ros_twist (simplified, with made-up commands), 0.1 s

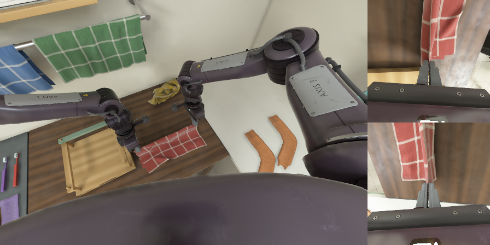R 477 -114 862, -20 -7 -98, 92 33 -21, 2. L 379 165 861, -19 -7 -98, -92 -33 21, 2. Base. Head -8 60. Camera 123 -8 1507, 49 -7 -87, -14 -99 0

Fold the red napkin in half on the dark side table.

right_twist: {linear: {x: 0.043, y: 0.016, z: -0.041}, angular: {x: 0.00, y: 0.00, z: 0.00}}
right_gripper: {position: 0.003}
left_twist: {linear: {x: 0.047, y: 0.010, z: -0.048}, angular: {x: 0.00, y: 0.00, z: 0.00}}
left_gripper: {position: 0.003}
cmd_vel: {linear: {x: 0.000, y: 0.000}, angular: {z: 0.00}}
head: {pan: 0.00, tilt: 0.00}
